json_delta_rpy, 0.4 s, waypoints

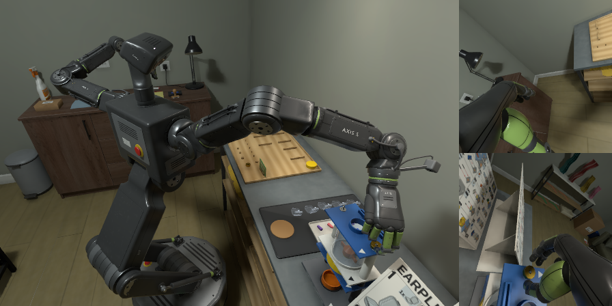R 122 -771 288, 1 3 -100, -85 -53 -2, 33, tips 15 23 124, 24 71 125, 7 71 125, -10 40 66, -21 39 59. L 312 482 386, 0 0 -100, -100 0 0, 96, tips 15 12 123, 21 -106 124, 4 -106 125, -13 -107 122, -28 -104 102. Base. Camera -415 -793 815, 61 57 -55, 67 -74 -3

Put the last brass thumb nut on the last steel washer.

{"right": {"position": {"x": -1.9, "y": 0.5, "z": 12.9}, "rotation": {"roll": -0.8, "pitch": -0.8, "yaw": 44.1}, "thumb": {"thumb_x": -0.1, "thumb_y": -0.1, "thumb_z": -0.1}, "index": {"index_x": 0.0, "index_y": -0.1, "index_z": 0.0}, "middle": {"middle_x": -0.1, "middle_y": 0.6, "middle_z": 0.4}, "ring": {"ring_x": -0.1, "ring_y": 0.2, "ring_z": -0.7}, "little": {"little_x": 0.7, "little_y": 0.1, "little_z": -0.6}}, "left": {"position": {"x": -0.6, "y": 1.1, "z": -0.3}, "rotation": {"roll": -0.1, "pitch": 0.0, "yaw": 0.0}}}
